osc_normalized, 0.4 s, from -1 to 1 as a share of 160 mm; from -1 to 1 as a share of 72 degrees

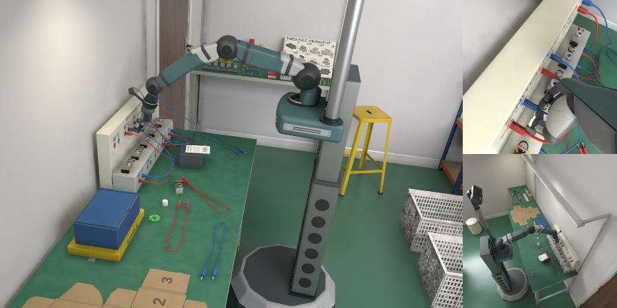R 760 117 984, 27 62 -74, 5 -77 -63, 0, tips 17 39 105, 19 53 107, 7 45 62. Base. Camera 47 1718 1824, 15 -87 -47, -97 -21 8

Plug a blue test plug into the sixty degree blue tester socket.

[0.000, 0.000, 0.000, 0.000, 0.000, 0.000, 0.74, -0.019, -0.173, 0.074, -0.032, 0.188, 0.070, 0.000, -0.007, 0.066, 0.000, 0.000, 0.000]
